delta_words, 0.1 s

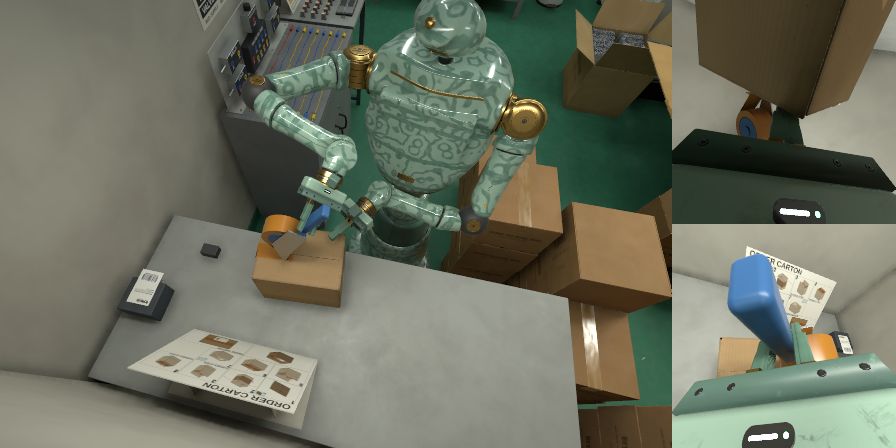R -88 764 411, -43 47 -77, -83 -55 12, 22. L -26 947 484, -75 14 -65, 65 0 -76, 0. Base. Camera 1148, -2 87 49, 100 2 0

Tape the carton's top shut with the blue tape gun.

R right 38 down 8 near 6 tipleft 2 close 21 L down 13 near 1 tipaway 1 tipright 1 open 1 B500500500
